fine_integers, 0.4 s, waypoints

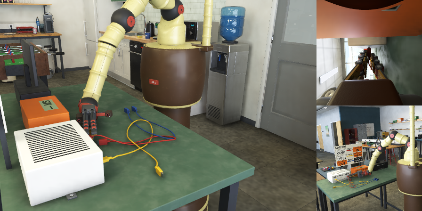R 810 170 46, 64 76 -4, -1 -4 -100, 11. Base. Camera 1374 847 457, -77 -54 -33, -57 82 1
81047,17008,4606,-15461,5477,-5533,1088,0,0,0

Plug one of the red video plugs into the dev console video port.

82332,16528,4803,-15599,5649,-5658,9,2,-30,-6
